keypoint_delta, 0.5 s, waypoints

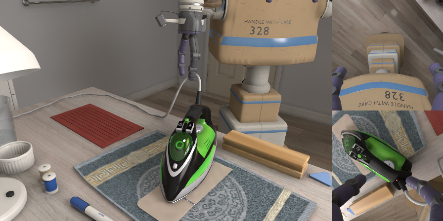R 53 202 686, -5 99 -15, -23 14 96, 62, tips 0 -42 146, 0 37 147. L 396 30 925, 0 100 0, -100 0 -9, 126, tips 0 75 146, 0 -74 147. Camera 1184, 0 41 91, 100 0 0

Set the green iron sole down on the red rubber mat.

R507537460541504523448489438t500505500i500499500 L500500500500500500500500500
